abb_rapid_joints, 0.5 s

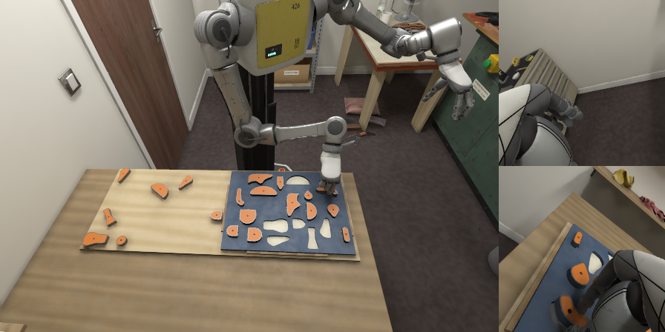R joints 15 -1 -45 94 -31 -104 81, 530 -58 930, 0 -5 -100, 76 -65 3, 5, tips 16 36 134, 17 65 135, 7 49 68, -11 46 60. L joints 23 54 -17 129 40 -91 46, 582 341 1162, 0 0 -100, -100 0 0, 104, tips 9 10 133, 25 -112 135, 6 -113 135, -11 -113 131. Torso joints 915. Base. Camera 892 -568 1737, -58 30 -75, 51 86 -6
T_ROB_R: MoveAbsJ [15.1,-1.4,-44.6,93.7,-30.6,-103.5,80.9], vmax, fine, tool0;
T_ROB_R: g_MoveTo 5.1;
T_ROB_R: Set_thumb [16.1,35.6,133.8];
T_ROB_R: Set_index [17.0,65.0,135.3];
T_ROB_R: Set_middle [7.4,48.8,67.8];
T_ROB_R: Set_ring [-11.1,46.3,60.4];
T_ROB_L: MoveAbsJ [22.7,53.9,-16.6,128.9,39.9,-91.2,45.7], vmax, fine, tool0;
T_ROB_L: g_MoveTo 103.7;
T_ROB_L: Set_thumb [8.8,9.9,133.1];
T_ROB_L: Set_index [24.9,-112.5,134.8];
T_ROB_L: Set_middle [6.5,-112.5,135.3];
T_ROB_L: Set_ring [-11.4,-113.3,131.3];
Set_torso [915.1];
Set_base [0.0,0.0,0.0];

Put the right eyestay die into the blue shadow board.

T_ROB_R: MoveAbsJ [14.7,-1.3,-44.6,92.9,-30.5,-102.5,81.5], vmax, fine, tool0;
T_ROB_R: g_MoveTo 0.0;
T_ROB_R: Set_thumb [16.8,42.8,131.9];
T_ROB_R: Set_index [18.1,57.3,133.1];
T_ROB_R: Set_middle [7.4,48.8,67.7];
T_ROB_R: Set_ring [-11.0,46.3,60.3];
